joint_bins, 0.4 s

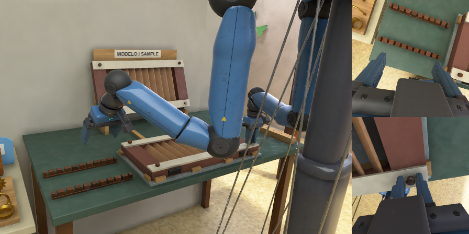R joints 26 -11 108 0 -98 -18, 341 -342 63, 0 0 -100, -13 -99 0, 25. L joints 38 -7 128 19 -94 -32, 419 391 216, 52 0 -85, 0 -100 0, 94. Torso joints 810. Base. Camera -385 777 558, 72 -63 -30, -65 -76 5

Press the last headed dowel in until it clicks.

128 128 130 128 126 128 0 129 128 128 128 128 128 255 128 128 128 128
